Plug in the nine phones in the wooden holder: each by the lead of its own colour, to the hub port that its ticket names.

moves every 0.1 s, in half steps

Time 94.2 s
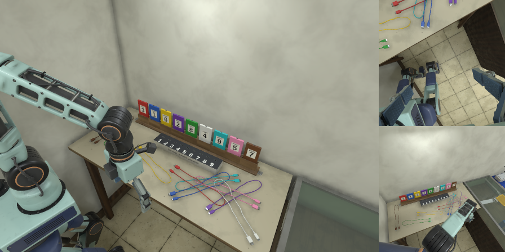C538 R456648357500600500572500430138e376542362

R500500500500500500460
R496504510500498500460
R488512529498496501460
R480518547495490504460
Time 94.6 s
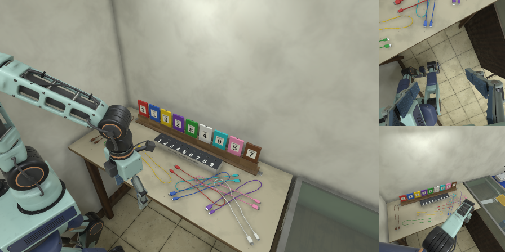C538 R454650361499600499573500432106e375542361

R476524564492482507460
R474528569489474509460
R474528569487470510460
R476526564485468510460
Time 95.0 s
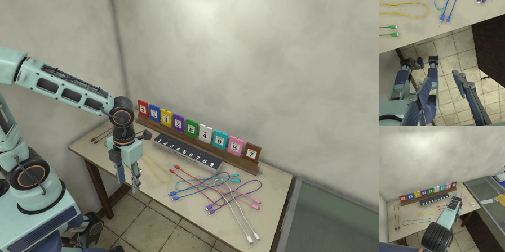C538 R449655376494599489585499448048e378542365

R479524560485468510468
R479520556486470508500
R478520552486468508500
R479520549485468506500
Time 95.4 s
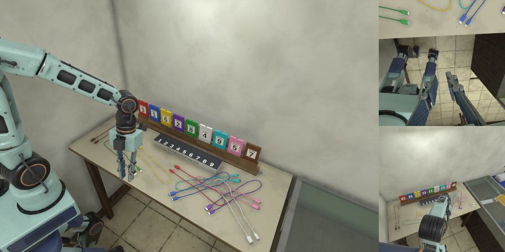C538 R444660388492597475595500470024e383542374

R481520549483468507500
R480518547483468505500
R481518549484468502500
R482518546484470502500
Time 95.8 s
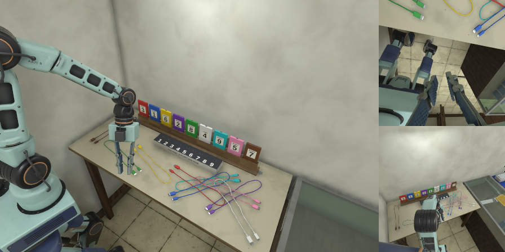C538 R439664398498592461600500494024e385544384

R479518545483470500500
R480520547483468500500
R477520546482468499500
R479520545484468498500
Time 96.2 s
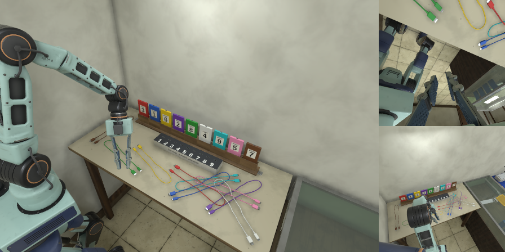C538 R435668408509586449598500518024e386546396

R477518546483468496500
R476520548483468496500
R477522550485468495500
R475524551484468493500e474524558
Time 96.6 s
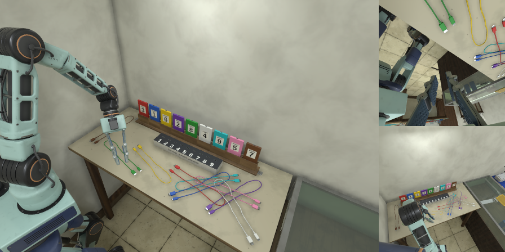C538 R429673418525578443591500541024e383551407

R472524554484468491500e466530561
R472528559486468491500
R470532559486468491500
R472542559488472492500
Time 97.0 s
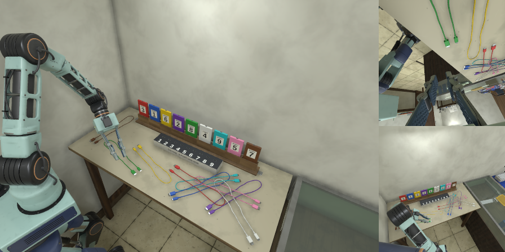C538 R423679430545569443579500562024e375558421

R476552553491476493500
R487552533493484494500
R498546512499492496500
R504530499
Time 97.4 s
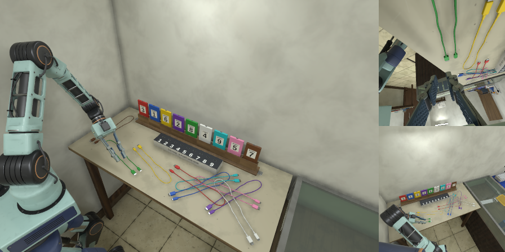C538 R421690436553564444572500569024e371568433

R503512497
hold
hold
R516516496
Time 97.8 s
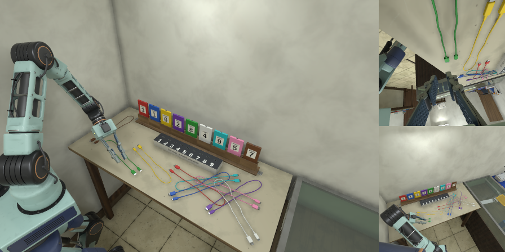C538 R421691436553565445572500569024e371569433

R530536494501500502500
R539548495
R541550494
R534548493503500501500
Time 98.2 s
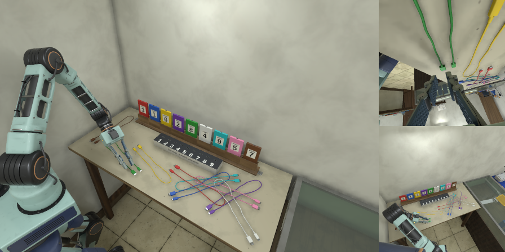C538 R430701435552565445573500569024e375575439

R523542493
R511532496
R505522496
R501510497
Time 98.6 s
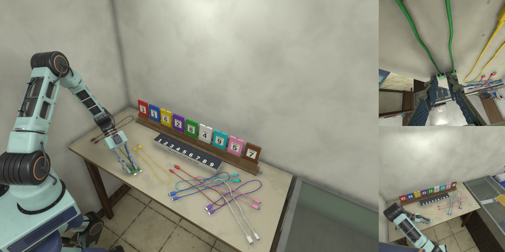C538 R432707434552566445573500569024e376580443

hold
hold
R501506497501498502490
R501506497501498502490
R501506497500500500490
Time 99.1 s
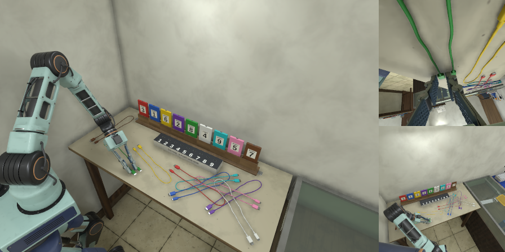C538 R432707434552566446572500569017e376580443

R499506498500500500483
hold
hold
hold
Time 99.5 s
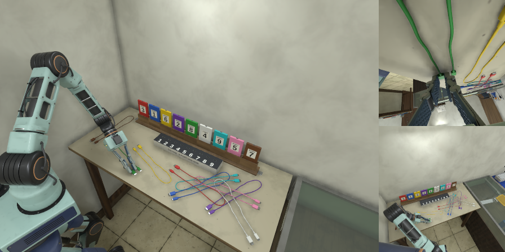C538 R432707434552566446572500569015e376580443

hold
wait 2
R499486498
R502464499
R517440500507502497500
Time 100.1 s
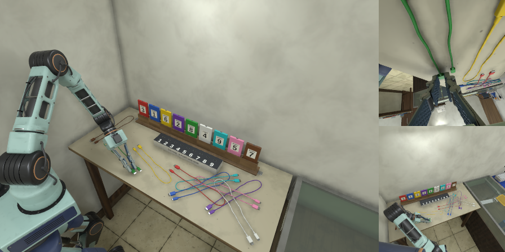C538 R432703434552566446572500569015e376577440

R532430500517506493500
R546442501525508492500
R557458503530508490500
R557472503532510489500
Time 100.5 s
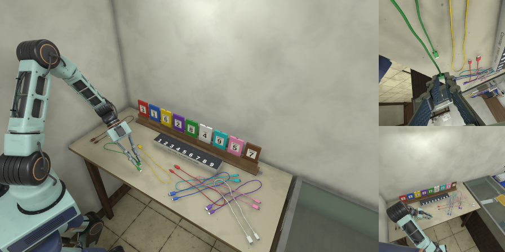C538 R441691434553572456575484564015e378565429

R555480502533512491500
R552488501533510491500e503478475
R550490501534510493500e501480476
R546492501534512493500e506482476
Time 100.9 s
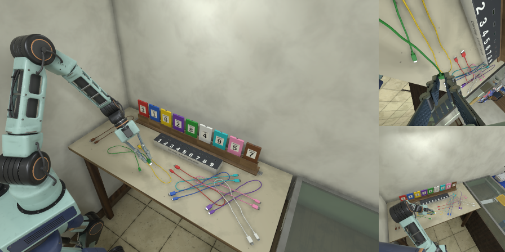C538 R453688435554579470579465551015e380559423

R544492502535512495500e509484475
R545492499533512497500e510486477
R543492500533514497500e511488478
R543492500534514499500e513490480
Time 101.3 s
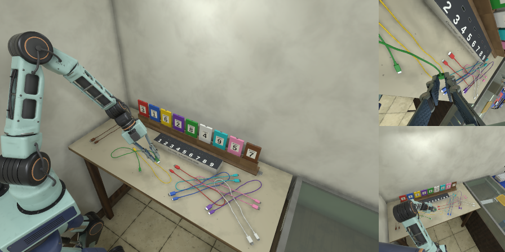C538 R463686435554583485582453532015e383556417

R541492501534514499500e514490481
R540494499533514502500e521492483
R541494501534514504500e527492481
R541494501534512504500e534492473
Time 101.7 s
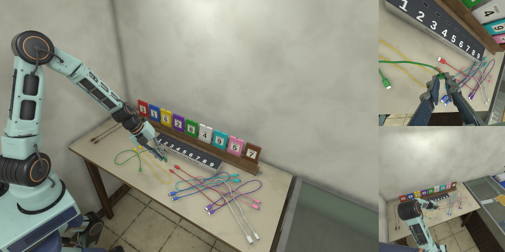C538 R472685435552586501585449510015e387554413

R543494500534514504500
R542494498533514506500
R541492501533514506500
R540492499531512507500
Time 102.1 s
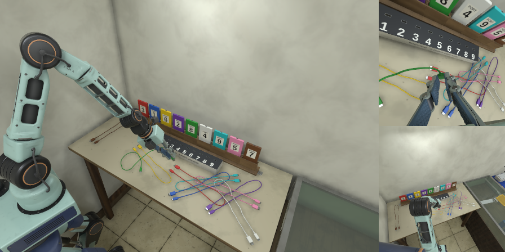C538 R481684435549585517587452488015e398553404

R539494500529512508500
R540494499527512508500
R536496498525510509500
R536494498523510510500
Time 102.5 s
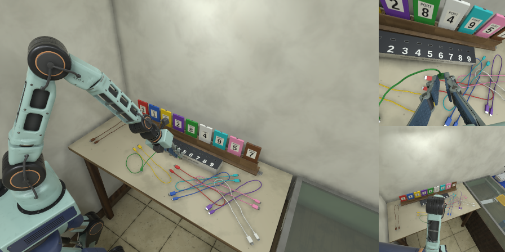C538 R489683436545584530588462472015e412553389

R538494498523510510500
R536498498523508510500
R539496500523508510500
R543494500523510510500
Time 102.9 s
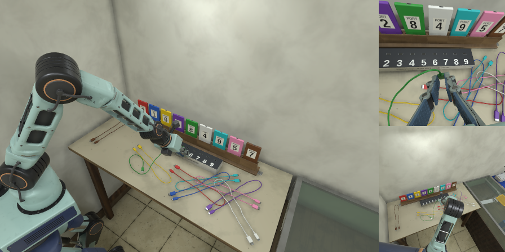C538 R497682436541582541589475461015e425558369

R547492498524510512500e563564373
R556492501525510514500e571590360
R574490502528510515500e568616369
R581498508525510514500
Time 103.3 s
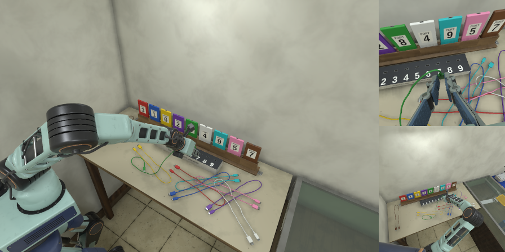C538 R509680437536578552587492451015e440576343

R574508511516506509500
R552516516
R528522517
R511520511
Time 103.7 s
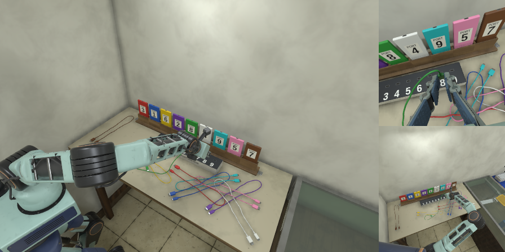C538 R521683440534575556586500449015e448591338

R502508506
R500502500500500500500
hold
R500500500
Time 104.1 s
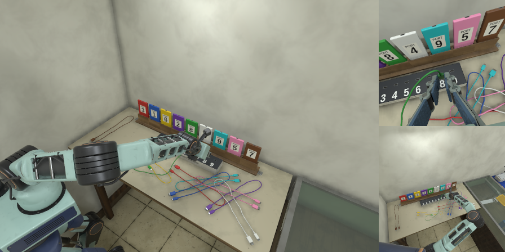C538 R521684440534575556586499449015e448591339

hold
hold
R498500501e497480519
Re493466531
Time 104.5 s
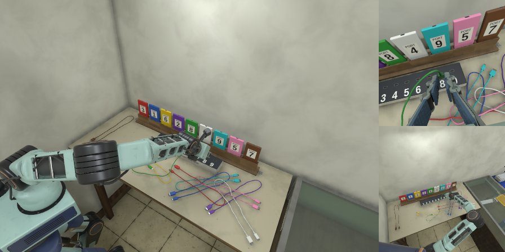C538 R521684440534575556586500449015e448590341

R499498503e492466533
Re493472531
R498500501e494476528
R499500503e494480524
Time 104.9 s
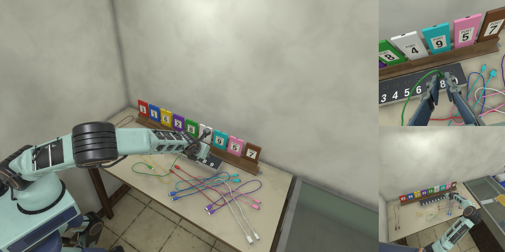C538 R521684441534575556586499448015e446583347

Re494482524
R500500500501500502500e494484524
R498500501e494484522
R499498503502498499500e496486521
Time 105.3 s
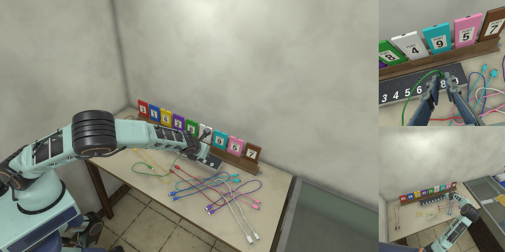C538 R521684440534575556585500448015e445580352

Re496486521
R501498502500500500500e494486522
Re494488524
R498500501e494488524
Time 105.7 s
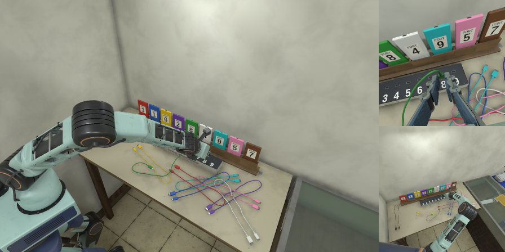C538 R521684441534575556586500448015e444577357

R498500501e493486526
R499500503e494486528
Re493486531
Re492486533
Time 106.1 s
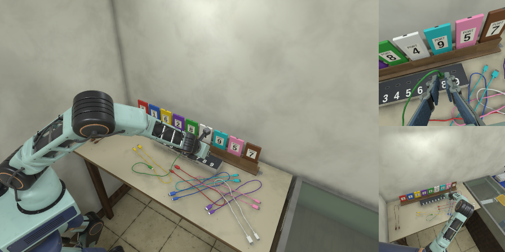C538 R521684441534575556586499448015e443574362

Re492488533
Re494492522
hold
R500500500
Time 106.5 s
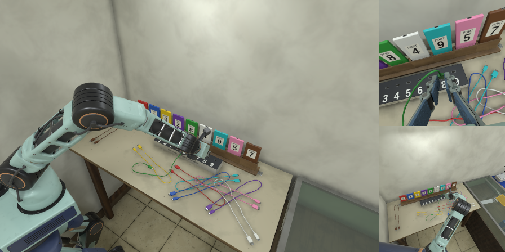C538 R521684440534575556585499448015e441572367

hold
R500500500502500499500
R503506507
R509516518
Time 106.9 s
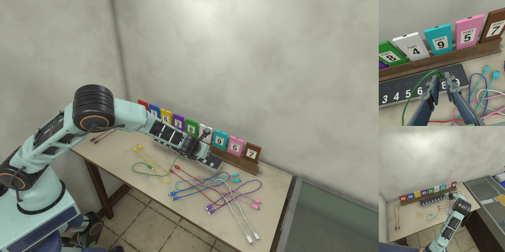C538 R522685442535575557586500448015e442573366

R514524529501500502500
R514526529501502502500
R511528522
R504530511
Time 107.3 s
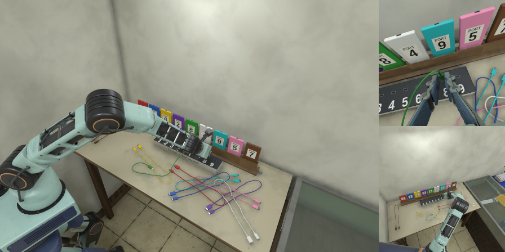C538 R524691447534575556585501448015e446578370

R503526503
R499520498
R499512498
hold
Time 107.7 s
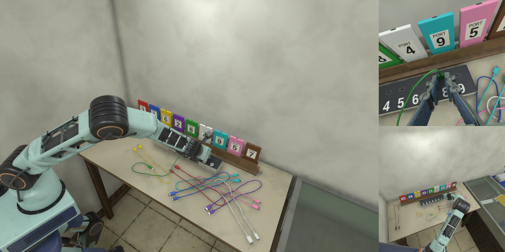C538 R524694447535575557585500448015e449582369

R500506500
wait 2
R499512498
R499518496
R499524496
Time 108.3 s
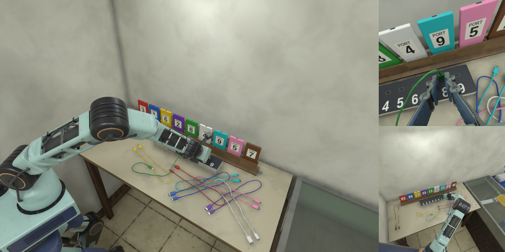C538 R524695447535574557585500448015e449583367

R499526496
R499528496
hold
R499522496
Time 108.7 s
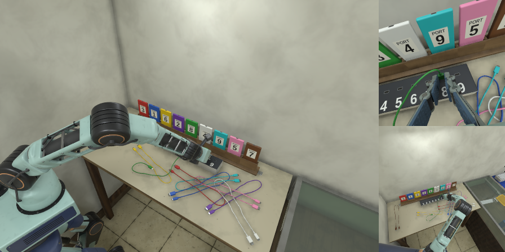C538 R524696447535574558585500448015e450585365

R499520498
R499512498
R499504498
R499500498
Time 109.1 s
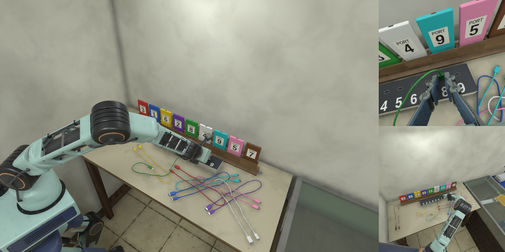C538 R524696447535574557585500448015e450584366

R500496500
hold
R499496498
Re497494508
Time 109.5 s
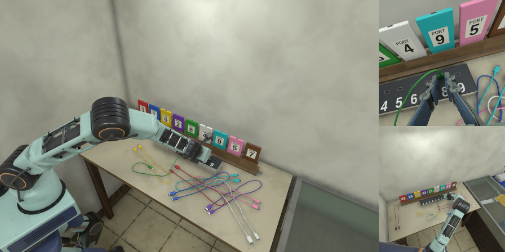C538 R524696447534575556585500448015e449583368

hold
hold
R499496498500500500510
R499496498500500500508
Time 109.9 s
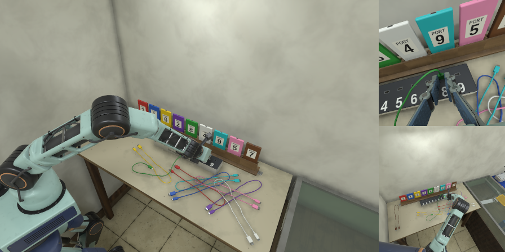C538 R524696447534575556585501448015e449582369

hold
hold
hold
hold
hold
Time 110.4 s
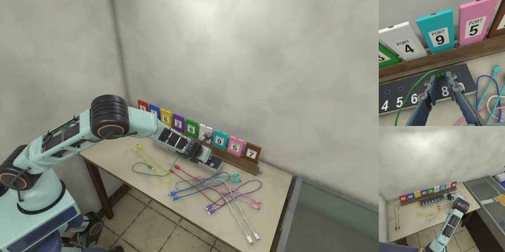C538 R524695447534575556585501448023e449582370

R495490493
R490478485
R483464473
R478454466
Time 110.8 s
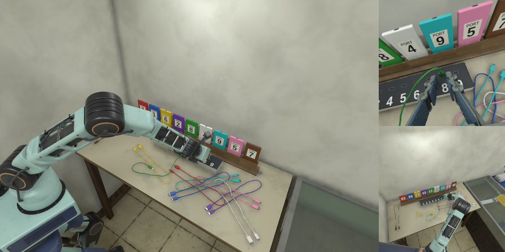C538 R522691443534575556585500447023e446578367

R472442457
R469438454
R472444457
R478456466
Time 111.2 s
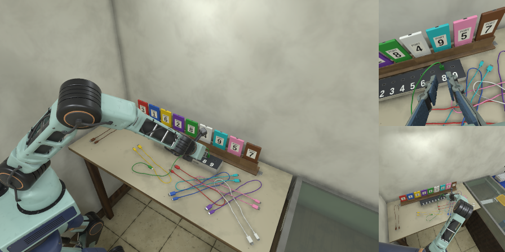C538 R516678434535575556585500447023e436567362

R486468476
R491476482
R494490491
R497498497
